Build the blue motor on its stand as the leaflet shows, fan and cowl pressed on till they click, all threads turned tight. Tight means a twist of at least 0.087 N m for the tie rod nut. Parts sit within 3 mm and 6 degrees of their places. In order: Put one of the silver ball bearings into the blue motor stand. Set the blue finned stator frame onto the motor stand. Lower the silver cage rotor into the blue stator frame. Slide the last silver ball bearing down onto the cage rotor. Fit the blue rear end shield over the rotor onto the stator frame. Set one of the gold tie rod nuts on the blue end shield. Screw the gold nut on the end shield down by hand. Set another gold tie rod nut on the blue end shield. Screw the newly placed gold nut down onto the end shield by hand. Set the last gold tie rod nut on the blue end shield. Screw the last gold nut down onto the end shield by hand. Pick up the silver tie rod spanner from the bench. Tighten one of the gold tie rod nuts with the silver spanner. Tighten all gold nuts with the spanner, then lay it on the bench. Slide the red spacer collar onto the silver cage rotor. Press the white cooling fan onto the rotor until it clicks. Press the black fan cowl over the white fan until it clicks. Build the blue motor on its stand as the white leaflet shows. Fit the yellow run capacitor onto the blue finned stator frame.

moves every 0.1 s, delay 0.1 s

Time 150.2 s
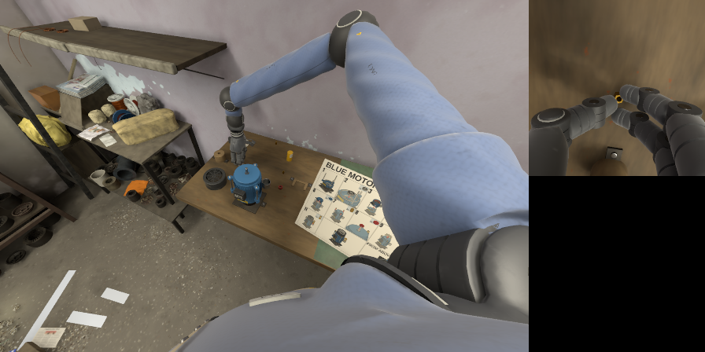C549 R468678422500600500468500405000t500489676i515513678m485504676e556536390 E480549

R499476498500499500500
R499465498
R500457497500499500500
R499452494499498500500e503473494
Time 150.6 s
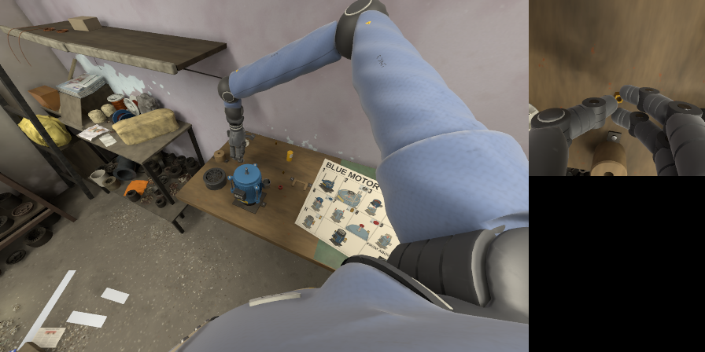C549 R468665422500600500470500405000t500489676i515513678m485504676e560529388 E480549

R498452487499497499500e503471493
R497456476e505474493
R496462465499498499500e506478493
R495469458e505483494
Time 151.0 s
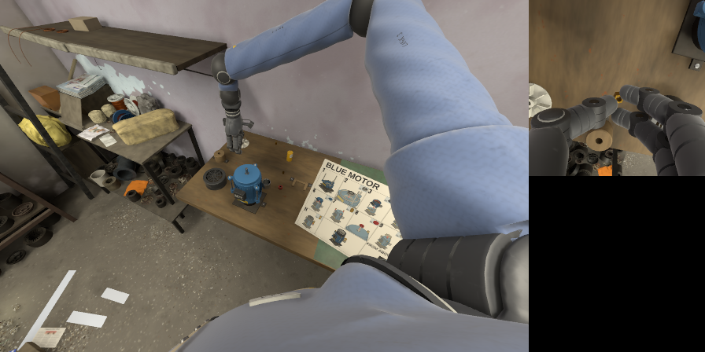C549 R467646413500600499473499404000t500489676i515513678m485504676e563516385 E480549

R495474455499498500500e504486495
R495476454498498500500e503487495
R494476454498498499500e501487495
R494477453498498499500e500489496
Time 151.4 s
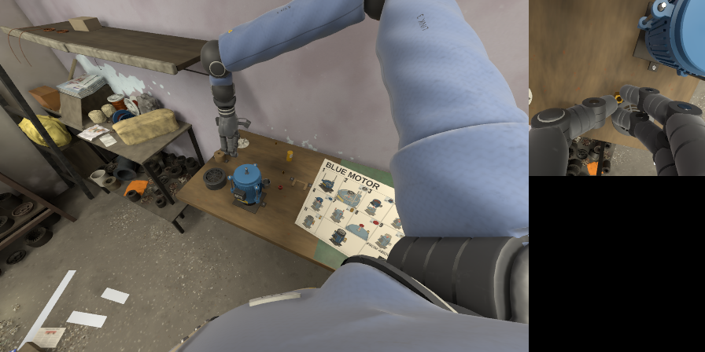C549 R465635394500600498476499403000t500489676i515513678m485504676e565508382 E480549

R494476452498498500500e500487495
R495477452498498500500
R495481455499498499500
R495488460499498499500
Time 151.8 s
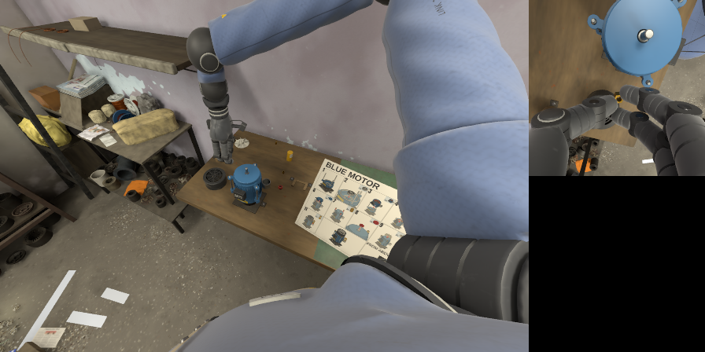C549 R463625374501600498479498402000t500489676i515513678m485504676e564502380 E480549

R495497470498498500500
R497506483t500506498i500489496
R499508493499499500500e497505502
hold
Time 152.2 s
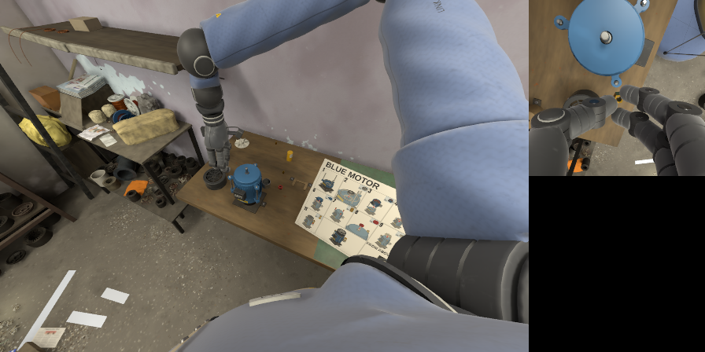C549 R462627366501600496481497402000t500489676i515512678m485504676e562502380 E480549

R499499498
hold
R499499498
R500504499499500499500
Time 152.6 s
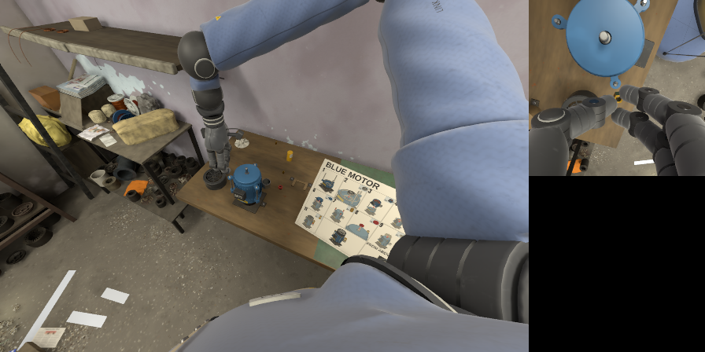C549 R462627366501600496481496402000t500489676i515512678m485504676e562502380 E480549

R501512500497500498500
R501517500497500498500
R500517500498501498500
R500512499
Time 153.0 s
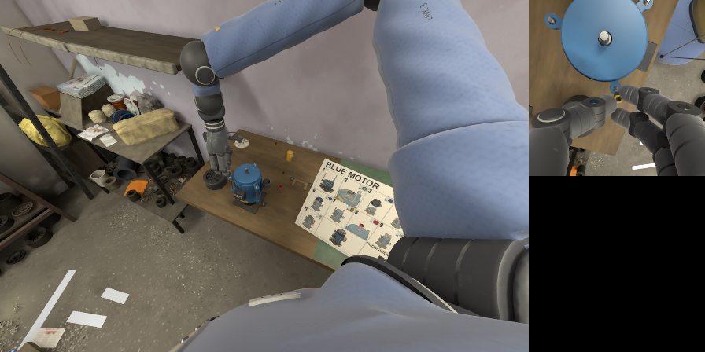C549 R463634366504600492480493402000t500489676i515512678m485504676e560507382 E480549

hold
hold
hold
hold
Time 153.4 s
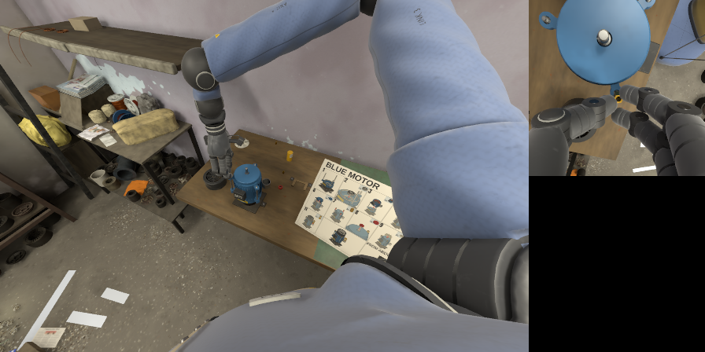C549 R463635366504600492480493402000t500489676i515512678m485504676e559508383 E480549

hold
R499500499500499500500
R499502498
R499503498
R499503499
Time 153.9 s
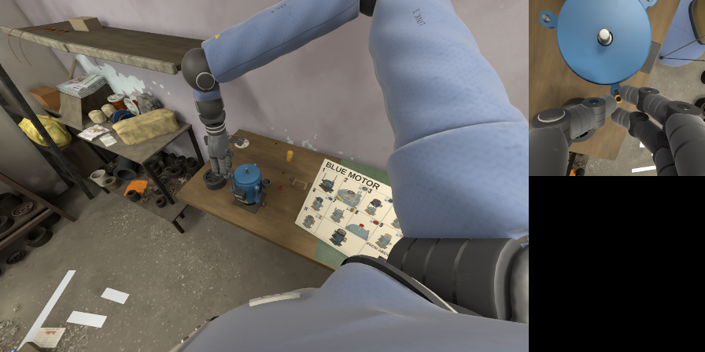C549 R463636366504600492481493402000t500489676i515512678m485504676e559509383 E480549

R499503499
R499498498
R499498498
hold
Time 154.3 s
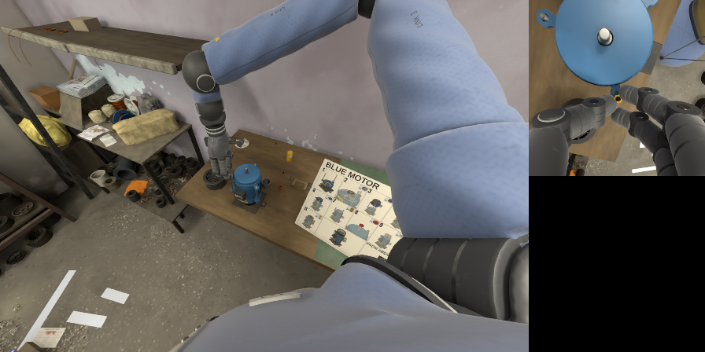C549 R463636366504600492481493402000t500488676i515512678m485504676e559509383 E480549

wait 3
Ri500491496
Rt500503499i500496499
Rt500499500i500501500m500501500
Rt500498500i500502500m500502500
Rt500497500i500503500m500504500
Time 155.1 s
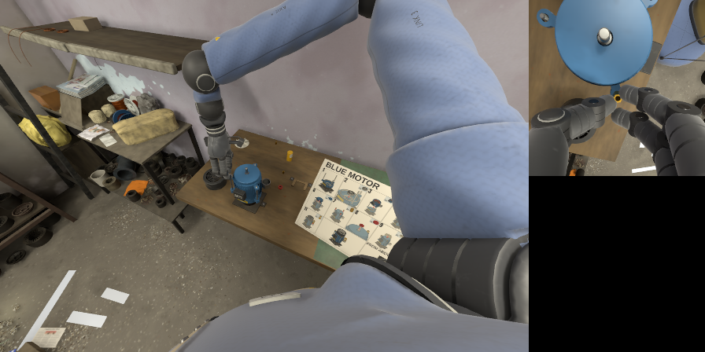C549 R463636366504600492481493402000t500487677i515513679m485504675e559509383 E480549

Rt500496500i500504500m500505501
hold
Ri500502500m500505501
Rm500506501
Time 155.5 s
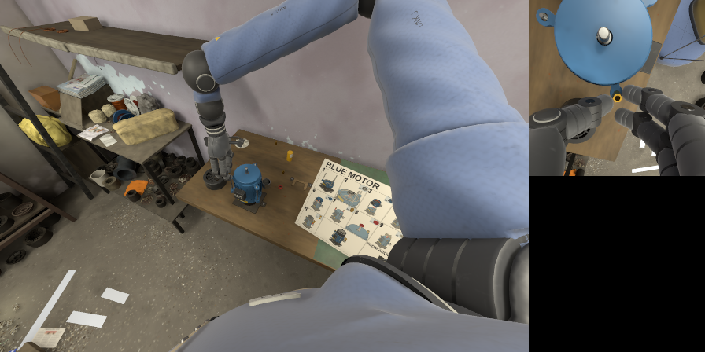C549 R463636366504600492481493402007t500483677i515517679m485509676e559509383 E480549

Ri500500499
Rm500504501
hold
hold
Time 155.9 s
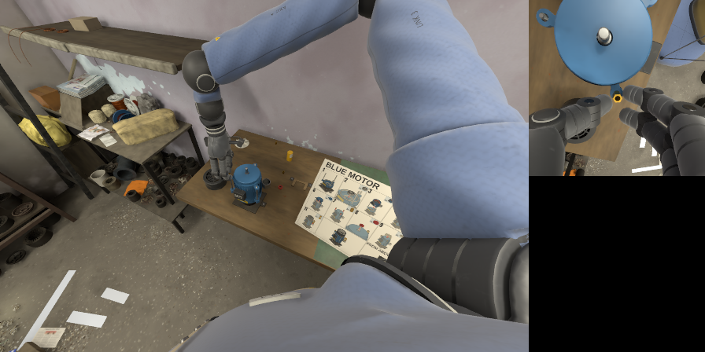C549 R463636366504600492481493402010t500483677i515516678m485515677e559509383 E480549

R501499499502503501500
R502499498503506502500
R504500498504508502500
R505500499505509502500
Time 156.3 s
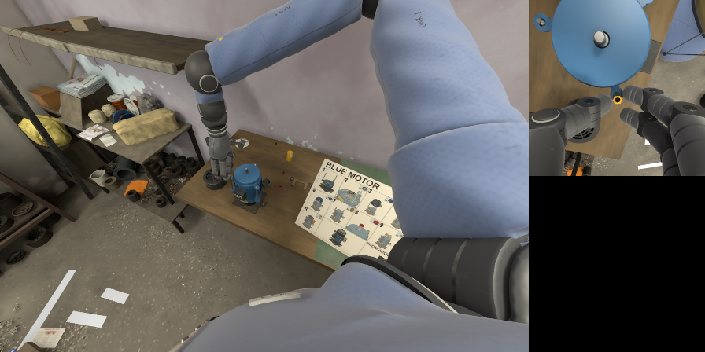C549 R464637366501600496474496404011t500483677i515517678m485515678e562510383 E480549

R504500498504508501500
R502500498503505501500
hold
R500499498500501500500
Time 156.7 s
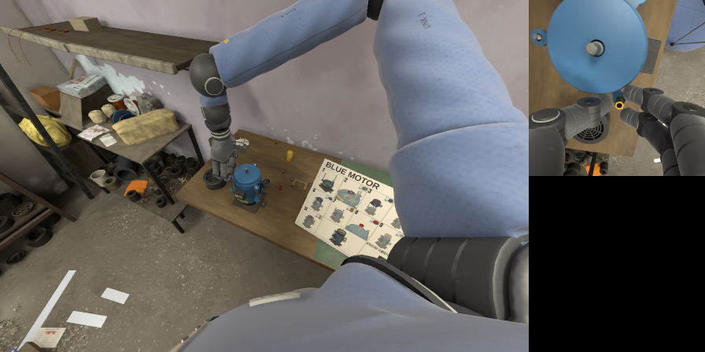C549 R465637366499600500466500406011t500483677i515517678m485515678e563510383 E480549

hold
R500499499
hold
hold
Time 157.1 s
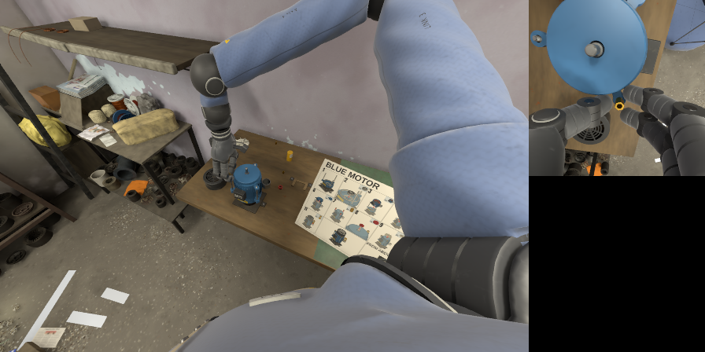C549 R465637366499600500465500406011t500483677i515517678m485515678e564510383 E480549

Rt500499500
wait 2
R498499503
R497499508500500499500
hold
R498499501i500499500
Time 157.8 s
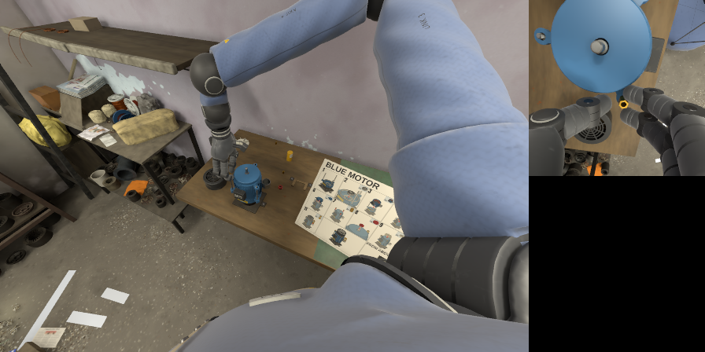C549 R465637368500600500465500406012t500482677i515519678m485515678e563510383 E480549

R496499499i500497500
R494499498i500496500
R492499498
R491499499i500496499
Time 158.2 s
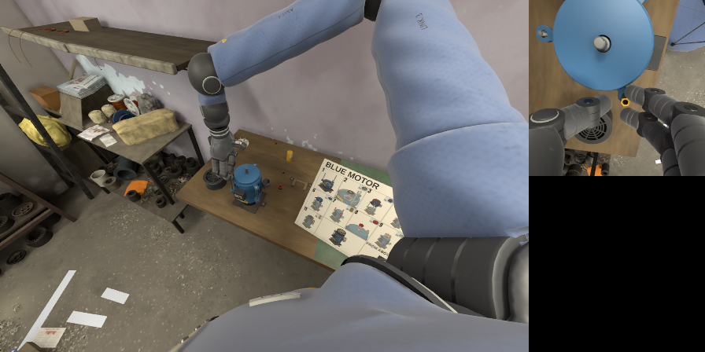C549 R463637368501600500466500406012t500482677i515519679m485515678e561510384 E480549

R492499501i500494498
R494499503
R496498504i500493498e499497499
R497498505i500492498e500497499
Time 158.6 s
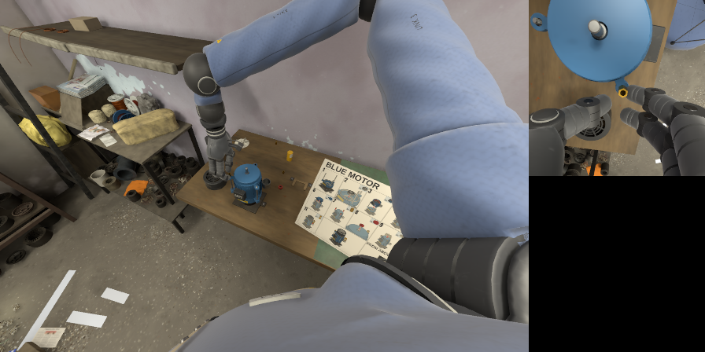C549 R461637369501600499465500406013t500482677i515520679m485515678e559510383 E480549

R498498506i500491497e501500500
R499499506i500490496e502503501
R496499506i500488496
R493499502i500487495
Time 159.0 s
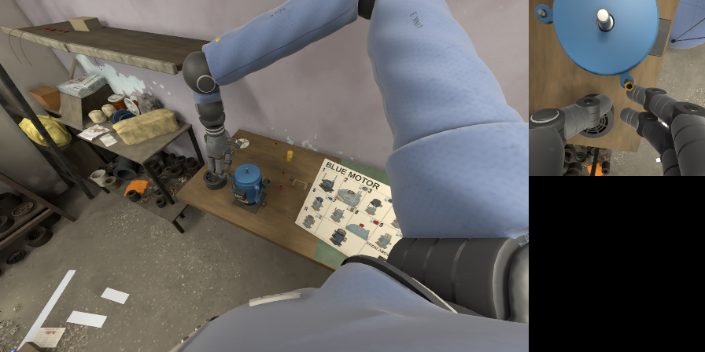C549 R460637371500600499465500406014t500482677i515521680m485515678e559510384 E480549

R495499489i500488496
R500498478i500499500
R513498482i500506502
R523498493i500507502
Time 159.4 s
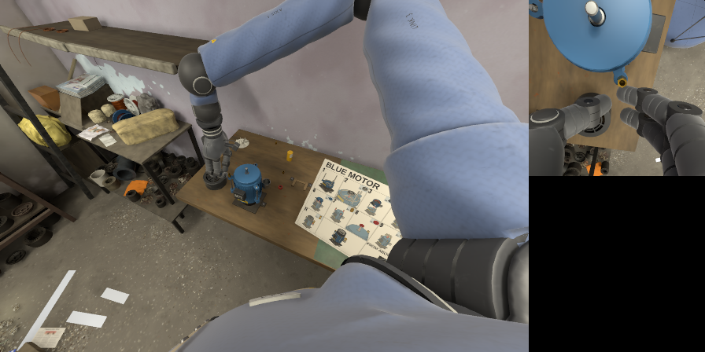C549 R459637366500600500466500406008t500482677i515510676m485515678e559510383 E480549

R517499504i500506502
R504499509i500503501
R497500506i500501500
R496499501i500498499
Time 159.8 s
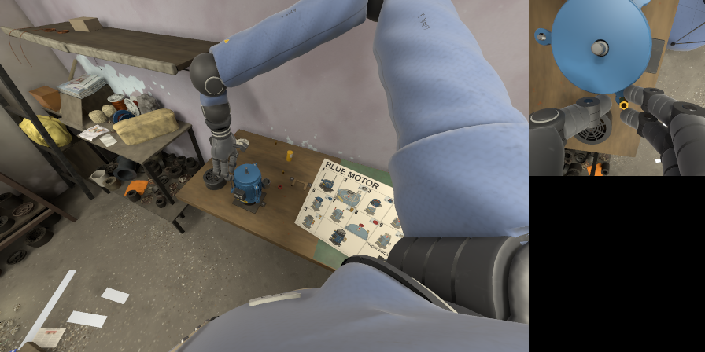C549 R465637368500600500465500406012t500482677i515519679m485515678e563511383 E480549

R495499498i500496499
R494499497e496499500
R493499498i500495499e495499500
R492498500e495500500
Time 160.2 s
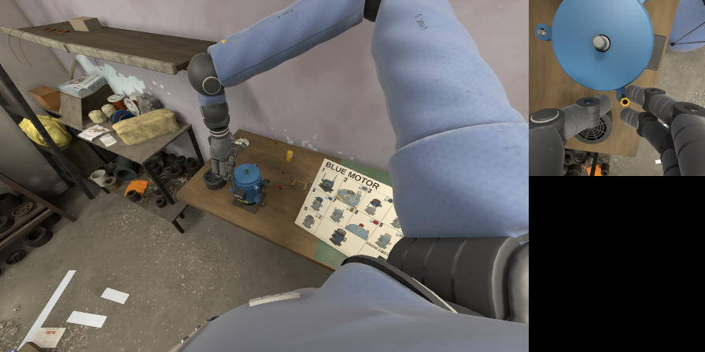C549 R463637368501600500466500406013t500482677i515519679m485515678e561510383 E480549

R492498501i500494498
R493499503i500493498
R495499504i500492497
R497499505i500491497
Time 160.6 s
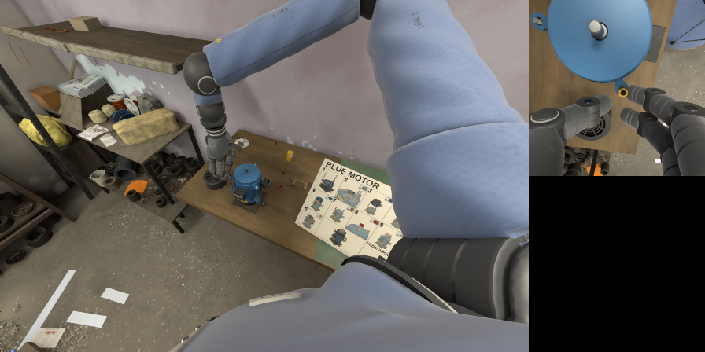C549 R461637369500600500465500406013t500482677i515520679m485515678e559510383 E480549

R499498506
R500498506i500489497
R496499505i500488496
R493499502i500486495
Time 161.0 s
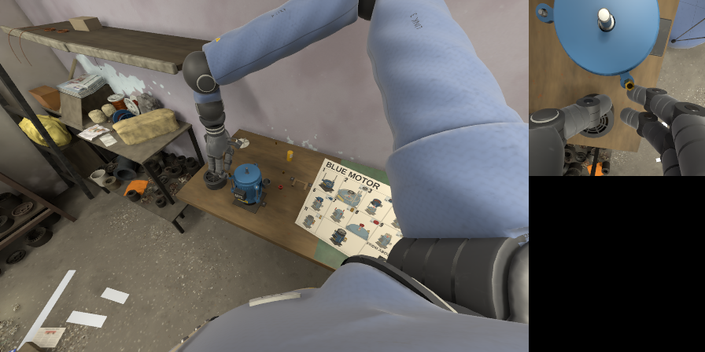C549 R460637371500600499465500406014t500482677i515522680m485515678e559510384 E480549

R494499489i500487495
R500499477i500499500
R513499482i500506502e511499499
R523498494i500508503e523499498
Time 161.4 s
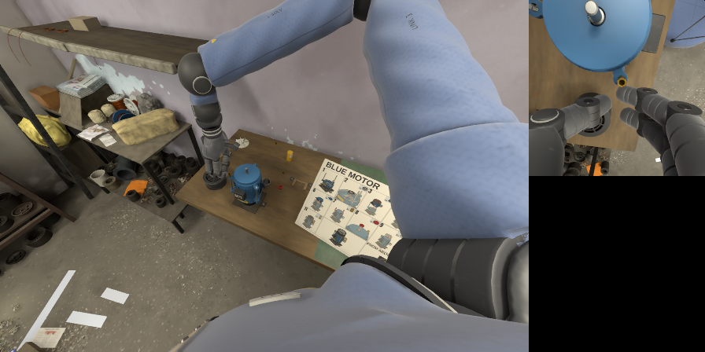C549 R459637366500600500465500406008t500482677i515510676m485515678e559510383 E480549

R517498504i500506502
R504499509i500503501
R497500506i500501500
Ri500498499
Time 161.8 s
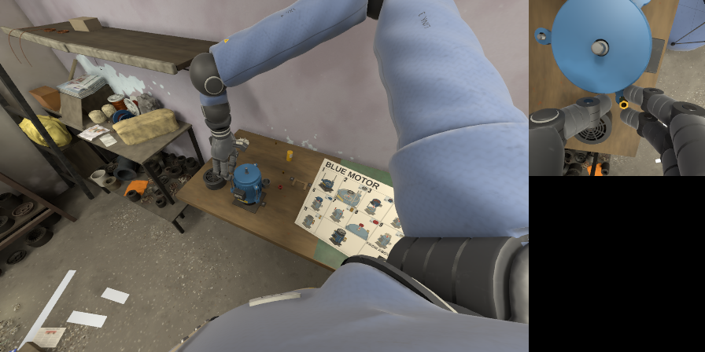C549 R464637368500600500465500406013t500482677i515519679m485515678e562510383 E480549

R495499498
R493499497i500496499
R492499498i500495499
R492499500
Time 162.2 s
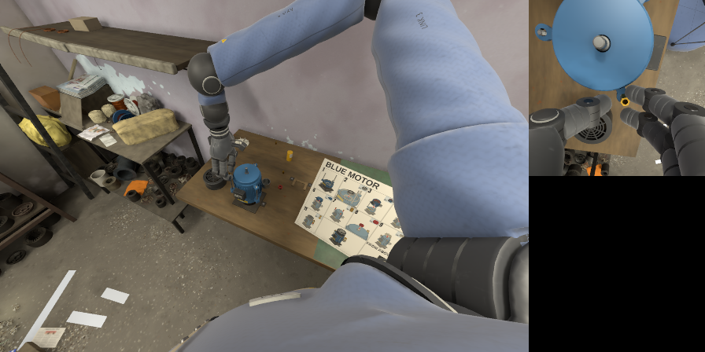C549 R463637368501600500466500406013t500482677i515519679m485515678e561510383 E480549

R493498501i500494498
R494498503i500493498
R495499504i500492498
R496499505i500491497
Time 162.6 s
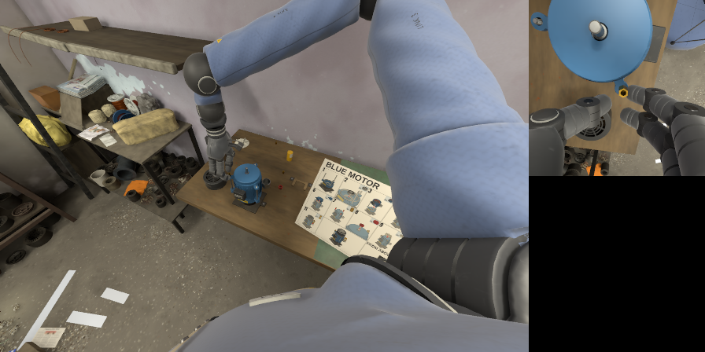C549 R461637369500600500465500406013t500482677i515520679m485515678e559510384 E480549

R498498506i500490497
R499498506i500489497
R496499505i500488496
R493499502i500487495
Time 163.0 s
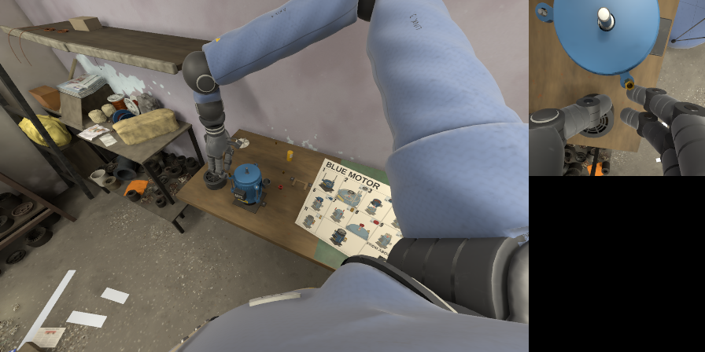C549 R460637371500600499465500406014t500482677i515521680m485515678e559511384 E480549

R495499489i500488495
R500499477i500501500e496496499
R513498482i500506502e511498499
R523498493i500508503e524501499
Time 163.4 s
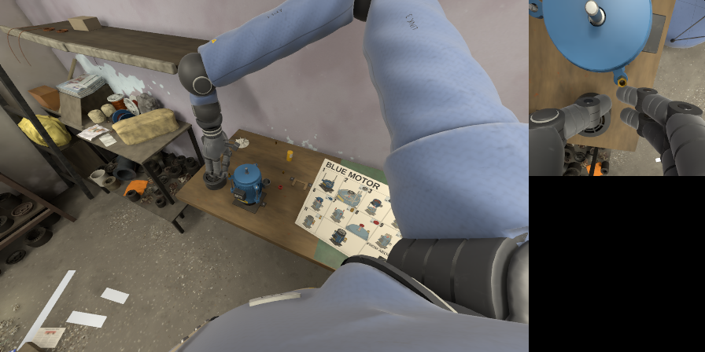C549 R459637366500600500466500406008t500482677i515510676m485515678e558509383 E480549

R519499499
Ri500502501
hold
hold
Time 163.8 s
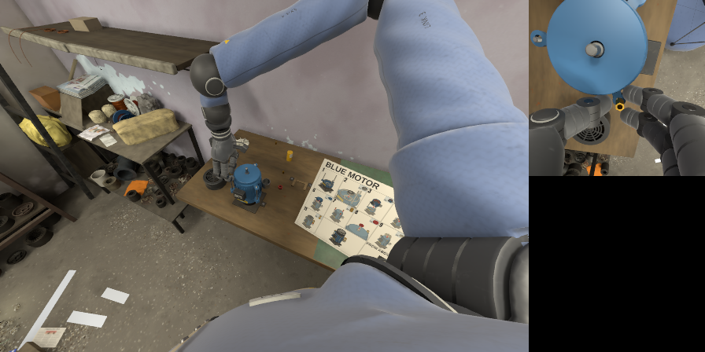C549 R465637366500600500466500406011t500482676i515516678m485515678e563510383 E480549

hold
hold
R499498503
R497498508
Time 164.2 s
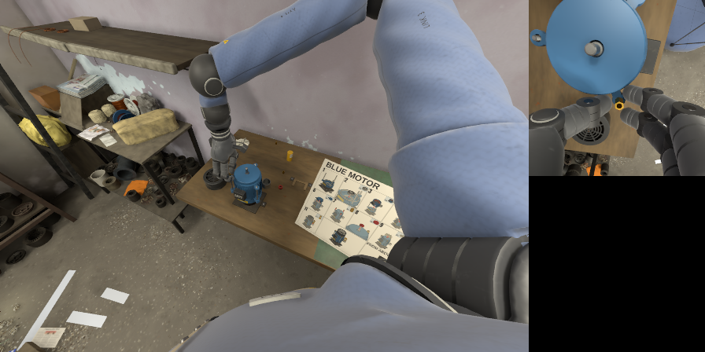C549 R465637366500600500466500406011t500482676i515516678m485515678e563510383 E480549

hold
hold
R496499498
R493499498i500497499
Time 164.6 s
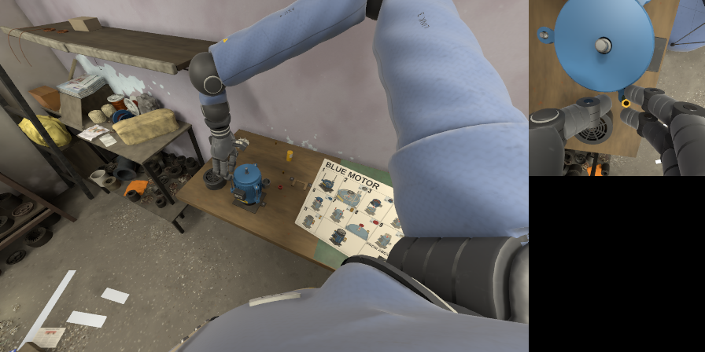C549 R465637368500600500465500406012t500482676i515518679m485515678e562510383 E480549

R492499498
R492499500501500501500
R493498502i500496499
R494498503i500494498
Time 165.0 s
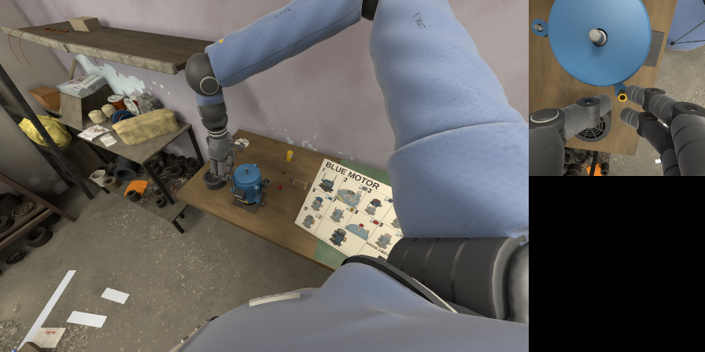C549 R462637368500600500466500406013t500482677i515520679m485515678e560510383 E480549

R495499504i500493498
R497499505i500492498
R499498505i500491497
R499499506i500490497
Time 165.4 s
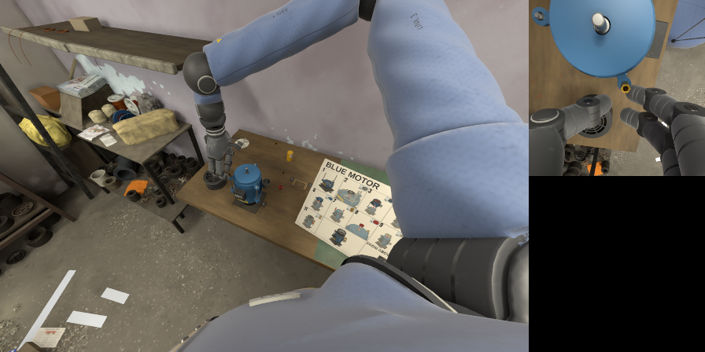C549 R460637370500600500465500406013t500482677i515521680m485515678e560510384 E480549

R496499505i500489496
R493499502i500488496
R494499489i500489496
R500498478i500498499e495497499
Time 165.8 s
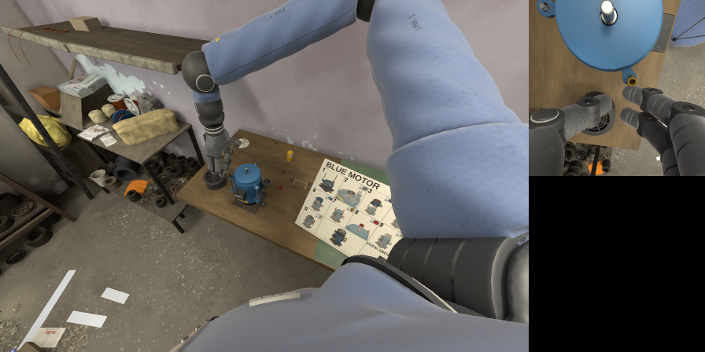C549 R458637371500600500465500406009t500482677i515511676m485515678e558511384 E480549

R513498482i500504502
R523498494i500506502
R517499504i500505502
R504499509
